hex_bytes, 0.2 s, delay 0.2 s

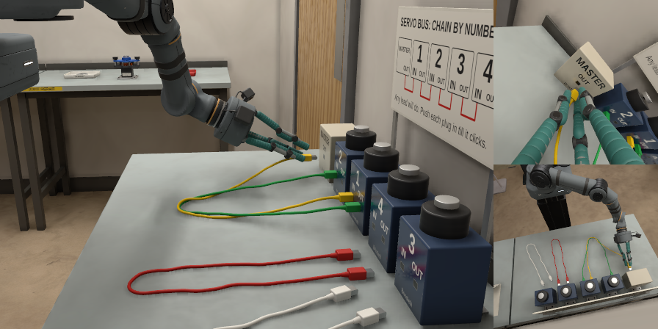R 120 335 1130, 89 45 6, 45 -89 3, 19. Base. Camera 1195, 0 31 95, 100 1 0

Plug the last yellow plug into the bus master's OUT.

80382D856800800800FF3800800800
